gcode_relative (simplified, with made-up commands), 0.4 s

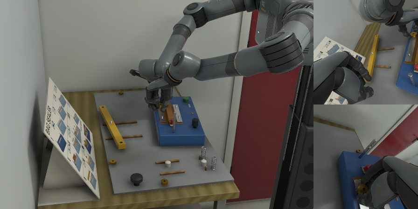R 501 -124 91, 0 1 -100, -64 -77 0, 21, tips 17 28 124, 25 66 124, 6 65 125, -13 41 66. L 520 150 207, -1 0 -100, -82 57 1, 12, tips 16 -33 124, 25 -61 125, 6 -61 124, -13 -40 67. Base. Camera 591 1430 840, -4 -90 -44, -100 3 3

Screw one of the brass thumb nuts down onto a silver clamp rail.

T1 G91 G1 X0.0 Y0.2 Z0.3 A-0.2 B-0.1 C-22.0 S2.2
T1 M100 (thumb) 0.5 8.5 -2.8
T1 M100 (index) -0.3 -3.0 -0.8
T1 M100 (middle) 0.0 -3.3 -2.0
T1 M100 (ring) 0.2 0.0 -2.5
T2 G91 G1 X0.0 Y0.0 Z0.0 A0.0 B0.0 C0.0 S12.3
